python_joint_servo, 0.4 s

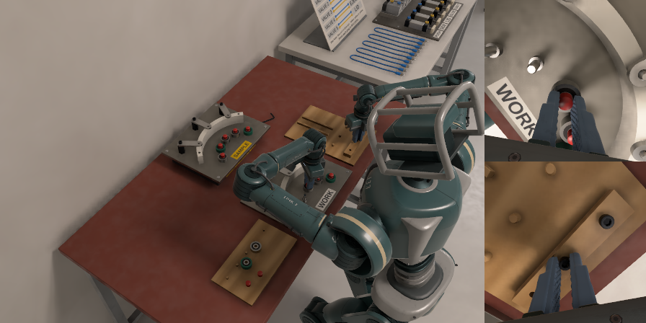R joints 110 71 -119 117 -89 78 -111, 387 -324 29, 0 0 -100, -41 -91 0, 12. L joints 99 13 -102 106 -84 79 -28, 368 -12 43, 0 0 -100, 88 -48 0, 15. Torso joints 381. Base. Camera -215 813 1239, 51 -45 -74, -69 -72 -3
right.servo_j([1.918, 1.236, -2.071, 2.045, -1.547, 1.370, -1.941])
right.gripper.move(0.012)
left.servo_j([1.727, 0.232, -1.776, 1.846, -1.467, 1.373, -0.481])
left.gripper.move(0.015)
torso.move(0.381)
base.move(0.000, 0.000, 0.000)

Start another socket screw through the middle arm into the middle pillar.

right.servo_j([1.918, 1.238, -2.071, 2.047, -1.548, 1.369, -1.941])
right.gripper.move(0.000)
left.servo_j([1.733, 0.233, -1.771, 1.848, -1.459, 1.379, -0.483])
left.gripper.move(0.025)
